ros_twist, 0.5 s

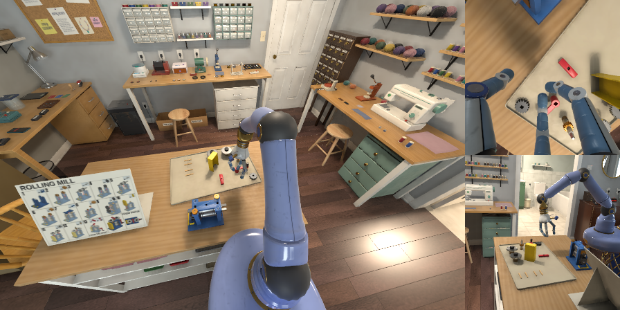R 535 24 134, -17 21 -96, 95 29 -11, 42, tips 0 -59 147, 12 7 147, -12 7 147. Base. Camera 20 137 784, 69 -12 -72, -17 -98 0

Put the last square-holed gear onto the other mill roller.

twist: {linear: {x: 0.097, y: -0.214, z: -0.111}, angular: {x: 0.66, y: 0.05, z: 0.14}}
gripper: {position: 0.042}
thumb: {thumb_x: 0.000, thumb_y: 0.000, thumb_z: 0.000}
index: {index_x: 0.000, index_y: 0.000, index_z: 0.000}
middle: {middle_x: 0.000, middle_y: 0.000, middle_z: 0.000}
cmd_vel: {linear: {x: 0.000, y: 0.000}, angular: {z: 0.000}}
